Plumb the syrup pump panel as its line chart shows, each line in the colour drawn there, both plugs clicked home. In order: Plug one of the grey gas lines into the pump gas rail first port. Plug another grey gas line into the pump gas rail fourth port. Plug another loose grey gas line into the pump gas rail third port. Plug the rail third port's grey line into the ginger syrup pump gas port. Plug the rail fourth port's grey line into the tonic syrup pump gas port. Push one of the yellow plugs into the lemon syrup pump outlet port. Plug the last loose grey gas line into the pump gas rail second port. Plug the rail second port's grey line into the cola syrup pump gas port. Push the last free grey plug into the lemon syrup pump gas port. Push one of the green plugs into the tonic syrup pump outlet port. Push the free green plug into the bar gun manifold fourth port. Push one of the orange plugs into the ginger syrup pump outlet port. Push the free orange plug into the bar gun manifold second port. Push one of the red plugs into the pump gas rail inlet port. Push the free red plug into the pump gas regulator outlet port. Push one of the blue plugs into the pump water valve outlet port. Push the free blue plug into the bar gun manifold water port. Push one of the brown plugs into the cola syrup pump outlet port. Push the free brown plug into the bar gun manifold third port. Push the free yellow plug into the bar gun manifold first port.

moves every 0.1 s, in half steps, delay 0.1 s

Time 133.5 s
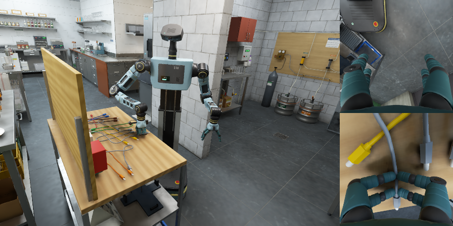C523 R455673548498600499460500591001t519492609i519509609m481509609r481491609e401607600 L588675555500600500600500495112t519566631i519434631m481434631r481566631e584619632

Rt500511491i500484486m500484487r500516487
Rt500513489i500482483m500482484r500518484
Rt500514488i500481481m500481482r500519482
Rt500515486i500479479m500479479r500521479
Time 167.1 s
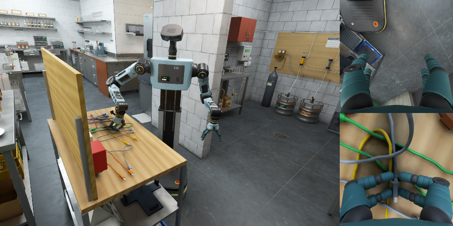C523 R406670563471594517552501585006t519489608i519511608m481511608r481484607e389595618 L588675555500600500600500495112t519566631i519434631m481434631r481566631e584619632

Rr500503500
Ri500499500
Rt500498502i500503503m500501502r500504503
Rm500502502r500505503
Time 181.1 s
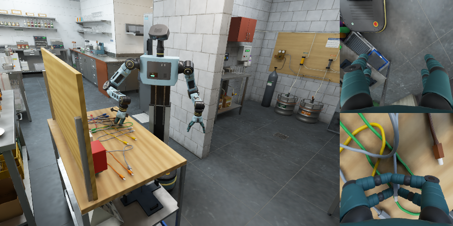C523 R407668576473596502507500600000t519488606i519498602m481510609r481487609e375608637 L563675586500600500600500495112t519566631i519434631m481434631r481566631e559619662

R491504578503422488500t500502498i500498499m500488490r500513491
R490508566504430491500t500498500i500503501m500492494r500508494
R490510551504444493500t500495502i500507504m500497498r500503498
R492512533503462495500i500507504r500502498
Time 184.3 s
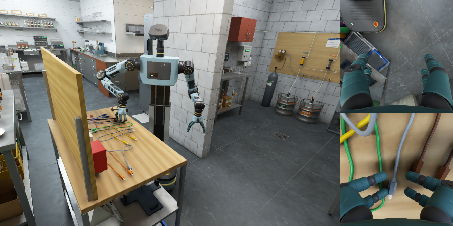C523 R406670594486599491445500583031t519476609i519524610m481523610r481476609e360589646 L563675586500600500600500495112t519566631i519434631m481434631r481566631e559619662

R500500502
R500498502
R496492501503502495500
R495482497507502489500
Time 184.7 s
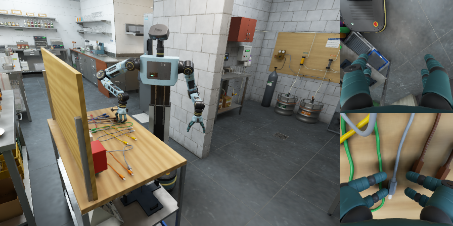C523 R405671594486599491445500583032t519476609i519524610m481524610r481476609e360588646 L563675586500600500600500495112t519566631i519434631m481434631r481566631e559619662

R489476493510504484500
R486474488510504484500
R486484488510504484500
R488494491507504487500
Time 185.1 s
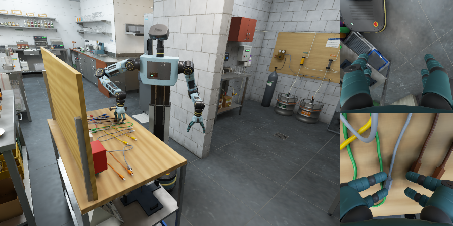C523 R404667593493600495446500584032t519476609i519524610m481524610r481476609e358583645 L563675586500600500600500495112t519566631i519434631m481434631r481566631e559619662

R493500494
hold
hold
hold
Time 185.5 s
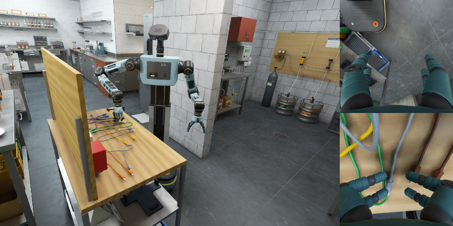C523 R403667591498600499448500585032t519476609i519524610m481524610r481476609e357581644 L563675586500600500600500495112t519566631i519434631m481434631r481566631e559619662

hold
hold
R501500504
hold
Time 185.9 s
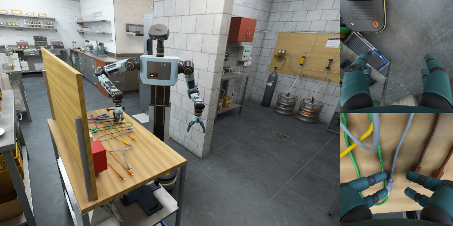C523 R403667591498600499448500585032t519476609i519524610m481524610r481476609e357581644 L563675586500600500600500495112t519566631i519434631m481434631r481566631e559619662

hold
R499500504
R500500502
hold
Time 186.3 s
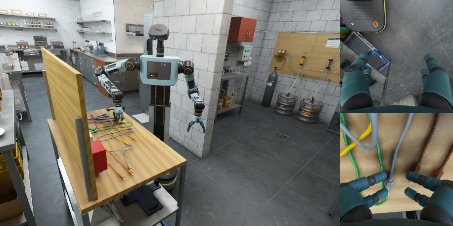C523 R403667592498600499448500585032t519476609i519524610m481524610r481476609e357581644 L563675586500600500600500495112t519566631i519434631m481434631r481566631e559619662

hold
R498498491500506500500
R494498482500510500500
R492498473500514500500
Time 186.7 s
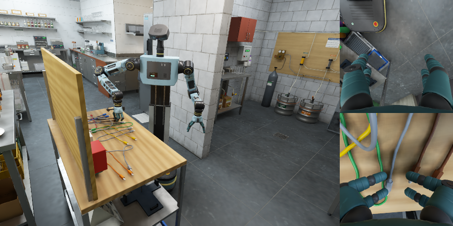C523 R402667591498600499448500586032t519476609i519524610m481524610r481476609e357581644 L563675586500600500600500495112t519566631i519434631m481434631r481566631e559619662

R492498473500514500500
R494498480500510500500
hold
hold
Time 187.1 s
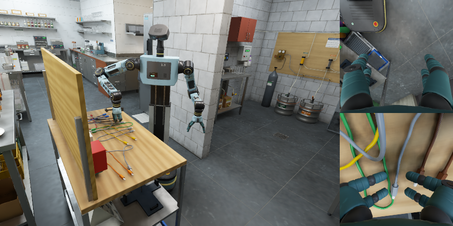C523 R401667587498600499455500589032t519476609i519524610m481524610r481476609e358584643 L563675586500600500600500495112t519566631i519434631m481434631r481566631e559619662

hold
hold
hold
hold
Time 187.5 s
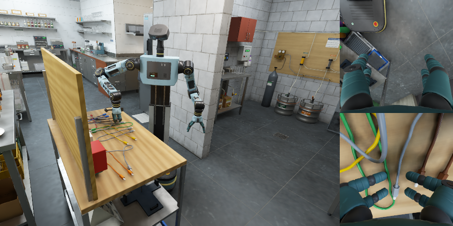C523 R401667587498600499456500590032t519476609i519524610m481524610r481476609e358584643 L563675586500600500600500495112t519566631i519434631m481434631r481566631e559619662

R500500500
hold
hold
R502498500
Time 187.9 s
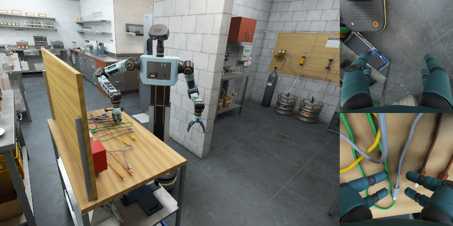C523 R401667587498600499456500590032t519476609i519524610m481524610r481476609e358584643 L563675586500600500600500495112t519566631i519434631m481434631r481566631e559619662

hold
hold
R499506506500510500500t500505499i500494499m500495499r500505500
R496512507500520500500
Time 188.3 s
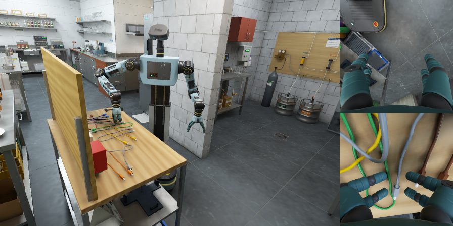C523 R401667586498600499456500590032t519476609i519524610m481524610r481476609e358584643 L563675586500600500600500495112t519566631i519434631m481434631r481566631e559619662

R496514509500524500500t500505500m500495500r500505500
R496514509500520500500t500505500i500495500m500495500r500505500
R496518507500514500500t500502499i500497498m500497498r500503498
R499522504t500506496i500490494m500490494r500509494
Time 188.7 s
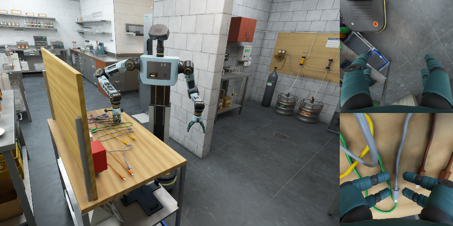C523 R400669587499600500466500594020t519482609i519518609m481518609r481482609e358584644 L563675586500600500600500495112t519566631i519434631m481434631r481566631e559619662

R501520502t500502499i500497498m500497498r500503498
R501516502t500504498i500494497m500493497r500507497
Rt500498503i500504504m500503504r500497504
hold
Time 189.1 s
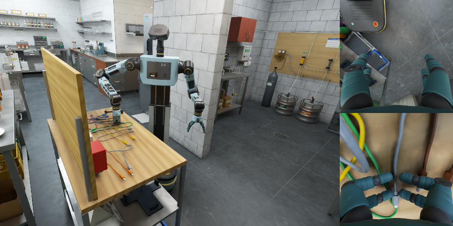C523 R400672588499600500469500595010t519486607i519512606m481512606r481487606e359586644 L563675586500600500600500495112t519566631i519434631m481434631r481566631e559619662

Ri500504503
hold
Rm500501500r500497502
hold
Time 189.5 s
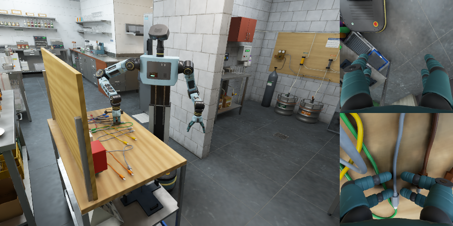C523 R400673588499600500469500595014t519485609i519515609m481515609r481486608e359587644 L563675586500600500600500495112t519566631i519434631m481434631r481566631e559619662

Rr500497502
hold
Rr500497502
Rt500501500i500499500m500499500r500498502
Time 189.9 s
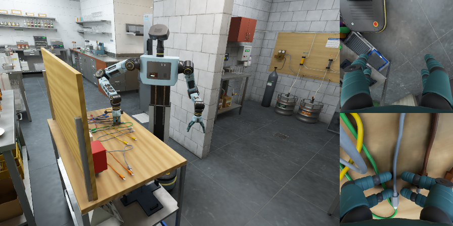C523 R400673588499600499469500595015t519484609i519515609m481515609r481486608e359586644 L563675586500600500600500495112t519566631i519434631m481434631r481566631e559619662

Rt500505500i500495500m500495500r500503501
Rr500504501
Rt500505500i500495500m500495500r500504501
Rt500505500i500495500m500495500r500505500
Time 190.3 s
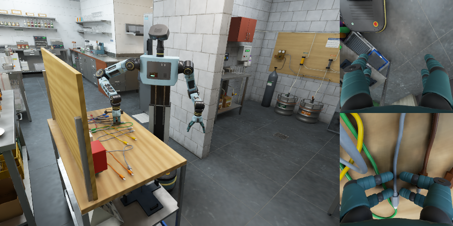C523 R400673588499600499469500595008t519488609i519512609m481512609r481487609e359586644 L563675586500600500600500495112t519566631i519434631m481434631r481566631e559619662

Rt500505500i500495500m500495500r500505500
Rt500505500i500495500m500500499r500499500
Rt500506499i500495499m500501499
Rt500504496i500494496m500494496r500506496
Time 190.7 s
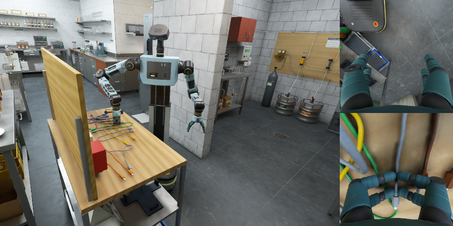C523 R400673588499600500469500595000t519492611i519509610m481509610r481489610e359587644 L563675586500600500600500495112t519566631i519434631m481434631r481566631e559619662

Rt500510490i500486487m500485488r500516488
R500502500t500514485i500479478m500479480r500522480
Rt500515484i500478476m500478478r500522478
Rt500515486i500479478m500479479r500521479
